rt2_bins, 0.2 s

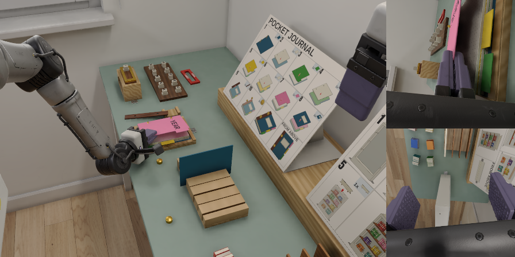R 544 33 543, -2 13 -99, 95 30 2, 94. L 356 624 54, 72 68 -14, 1 -21 -98, 1. Base. Camera 229 -244 768, 23 75 -62, 96 -30 0

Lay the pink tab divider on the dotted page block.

0 128 128 128 128 128 128 0 128 128 128 128 128 128 221 128 128 128
